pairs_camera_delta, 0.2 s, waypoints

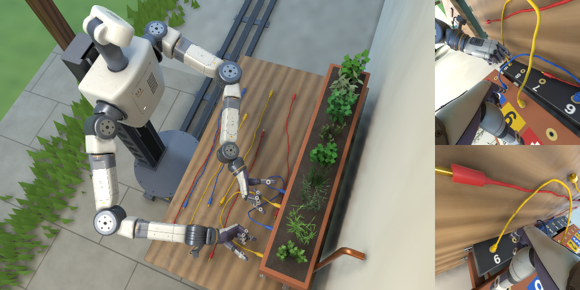R 122 390 1303, 87 47 -16, 36 -37 86, 71, tips 15 -12 123, 16 105 123, 6 44 74, -10 40 66, -22 39 59. L 188 192 1280, 94 33 -6, 33 -94 4, 72, tips 15 12 123, 15 -106 124, 6 -44 74, -10 -40 66, -22 -39 60. Base. Camera 1422, -10 -42 -90

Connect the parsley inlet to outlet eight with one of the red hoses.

R: position x=-1 y=-6 z=-7 rotation rx=+1.3 ry=+0.6 rz=+0.7 grip=-9 thumb thumb_x=+0 thumb_y=+10 thumb_z=+1 index index_x=+0 index_y=-10 index_z=-1 middle middle_x=+0 middle_y=+0 middle_z=+0 ring ring_x=+0 ring_y=+0 ring_z=+0 little little_x=+0 little_y=+0 little_z=+0 | L: position x=+3 y=-12 z=+8 rotation rx=-1.6 ry=-1.8 rz=-1.2 grip=-6 thumb thumb_x=+1 thumb_y=-7 thumb_z=+2 index index_x=+0 index_y=+7 index_z=+2 middle middle_x=+0 middle_y=+0 middle_z=+0 ring ring_x=+0 ring_y=+0 ring_z=+0 little little_x=+0 little_y=+0 little_z=+0 | base forward=+0 left=+0 turn_left=+0.0
